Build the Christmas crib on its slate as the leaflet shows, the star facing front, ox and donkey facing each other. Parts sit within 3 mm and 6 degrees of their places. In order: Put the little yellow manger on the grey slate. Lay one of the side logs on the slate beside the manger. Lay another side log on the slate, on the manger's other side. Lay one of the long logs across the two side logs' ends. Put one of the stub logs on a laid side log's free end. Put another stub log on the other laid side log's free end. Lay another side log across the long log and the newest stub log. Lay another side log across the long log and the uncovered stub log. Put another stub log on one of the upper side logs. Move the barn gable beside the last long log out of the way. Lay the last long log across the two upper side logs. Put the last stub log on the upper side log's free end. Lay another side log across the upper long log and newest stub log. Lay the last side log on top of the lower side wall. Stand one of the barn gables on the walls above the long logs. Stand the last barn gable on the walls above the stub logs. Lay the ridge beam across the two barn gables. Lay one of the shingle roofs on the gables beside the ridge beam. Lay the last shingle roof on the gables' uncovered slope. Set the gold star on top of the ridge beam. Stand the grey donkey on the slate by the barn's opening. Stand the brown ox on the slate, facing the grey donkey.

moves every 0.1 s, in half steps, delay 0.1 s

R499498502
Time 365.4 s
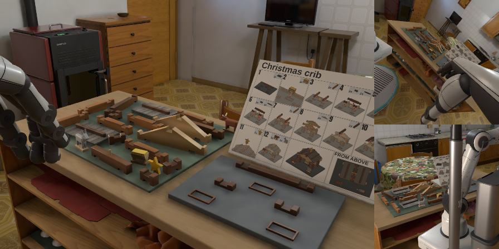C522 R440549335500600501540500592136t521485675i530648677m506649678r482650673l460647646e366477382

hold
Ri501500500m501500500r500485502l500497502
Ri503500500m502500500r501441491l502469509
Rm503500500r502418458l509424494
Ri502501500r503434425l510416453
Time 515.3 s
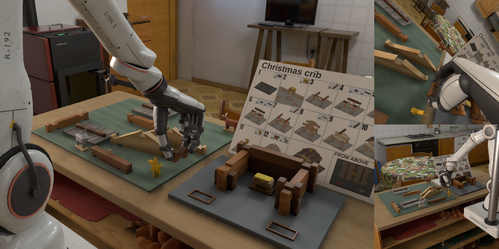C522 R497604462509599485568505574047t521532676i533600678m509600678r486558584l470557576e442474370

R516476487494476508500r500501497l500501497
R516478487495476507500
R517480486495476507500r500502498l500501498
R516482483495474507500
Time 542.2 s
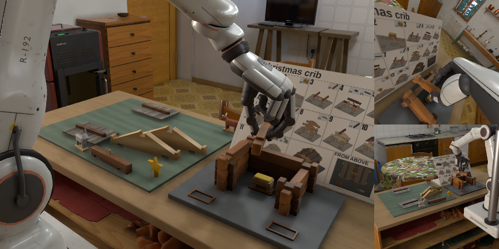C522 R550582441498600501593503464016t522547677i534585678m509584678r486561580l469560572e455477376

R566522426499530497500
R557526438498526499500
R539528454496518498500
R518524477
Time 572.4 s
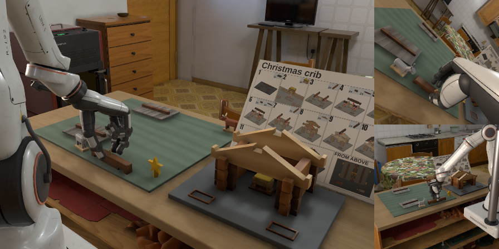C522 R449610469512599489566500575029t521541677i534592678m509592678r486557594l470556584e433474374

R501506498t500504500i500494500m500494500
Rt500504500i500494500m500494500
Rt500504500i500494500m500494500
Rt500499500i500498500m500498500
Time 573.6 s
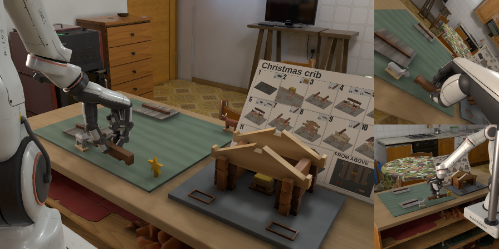C522 R452602468511599489570501572015t521546677i534583678m509583678r486557587l470557578e434473368

R582436476497532503500
R588444472497534503500r499501496l500501497
R592450472497536503500
R592456472497536503500
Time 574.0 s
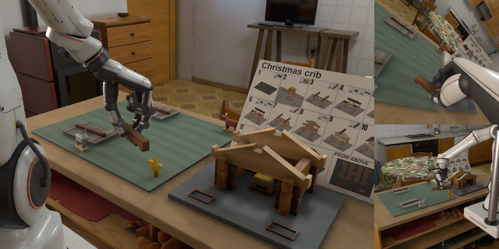C522 R468589463505599485584504555015t521546677i534583678m510583679r486558582l470558575e436472360

R592462472497536503500r500502499l500501499
R593466470497536503500
R593470470497536503500
R593472470497536503500m499494497r499502499
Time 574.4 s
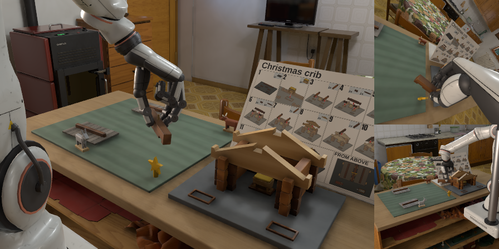C522 R484581458497599484594508534015t521546677i534583678m510583679r486560580l469559573e437472360

R592474472497536503500
R592478472497536503500
R593480470499536502500
R594482468499536502500
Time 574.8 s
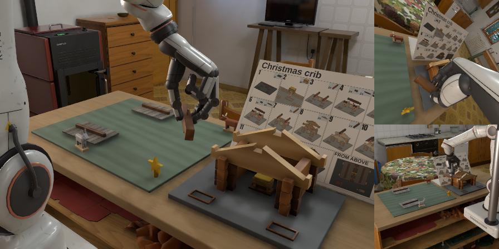C522 R505575451487598484599513504015t521546677i534583678m509583678r485561579l469560573e441473365

R592484468499536502500
R591486470499536502500
R591490470501536503500
R592492468500536504500
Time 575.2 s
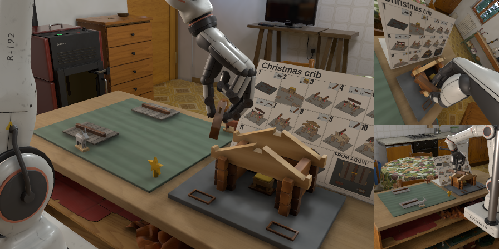C522 R524571445481598489596517478015t521546677i534583678m509583678r485561579l469560573e448474372

R590496467500536504500
R590502469501534503500
R577512472502530501500
R562520477500526500500
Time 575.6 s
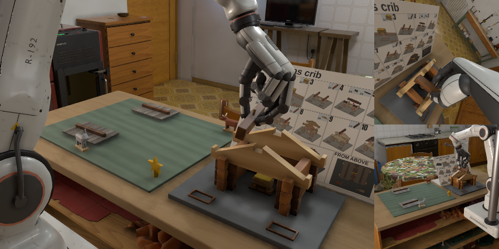C522 R544570439474597497586521453015t521546677i534583678m509583678r485561579l469560573e459479379

R537520485500516500500
R513516495
R501508498
R498502499
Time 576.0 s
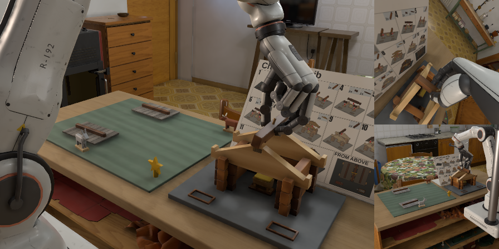C522 R552575436473596501579523443015t521546677i534583678m509583678r485561579l469560573e466482382

hold
hold
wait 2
R496498498
hold
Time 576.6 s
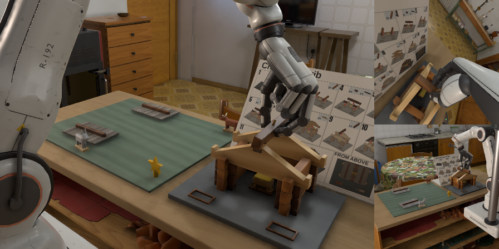C522 R553575436474596500579522443015t521546677i534583678m509583678r485561579l469560573e466482382

hold
hold
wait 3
R499498497497500501500
R499500497497502501500
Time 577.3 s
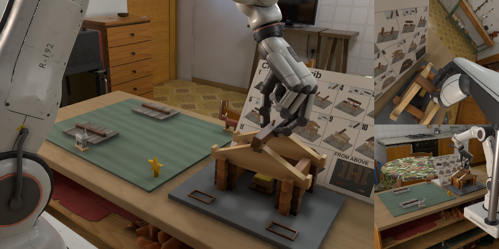C522 R552575436474596500579522443015t521546677i534583678m509583678r485561579l469560573e466482382

R498504499497502501500
R498506499
R499508497
R499508497
